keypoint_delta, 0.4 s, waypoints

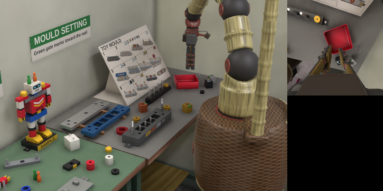R 251 888 2341, 0 100 -1, 21 2 98, 25. Base. Camera 1017, 0 42 91, 100 0 0

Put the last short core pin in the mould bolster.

R548534600501500503499499504 B500500500
